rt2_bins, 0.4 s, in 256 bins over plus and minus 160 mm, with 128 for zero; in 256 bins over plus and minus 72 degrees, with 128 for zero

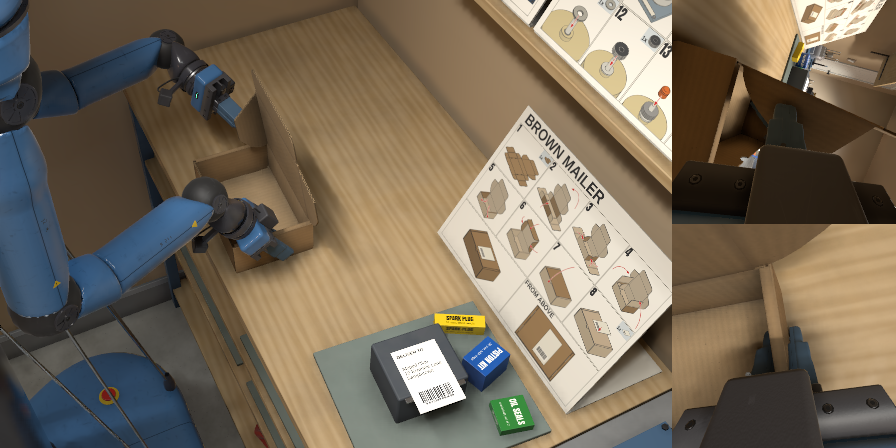R 456 -91 27, 57 -1 -82, -4 -100 -1, 13. L 480 124 137, 37 -87 -32, 12 -29 95, 0. Base. Camera 95 -1051 1255, 29 59 -75, 90 -43 1

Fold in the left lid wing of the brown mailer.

0 128 128 128 128 128 128 243 147 97 131 128 128 155 254 128 128 128
